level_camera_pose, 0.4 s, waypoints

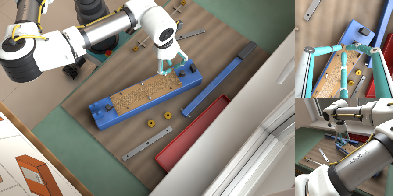R 40 1026 515, 15 99 7, 43 0 -90, 13, tips 0 -14 199, 11 6 199, -11 6 198. Base. Camera 1136, -4 93 36, 100 5 0
R510756379515599507543500410013t500500500i500500500m500500500 B500500500

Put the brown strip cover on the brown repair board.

R510758379515599506543500410020t500498500i503502501m497502501
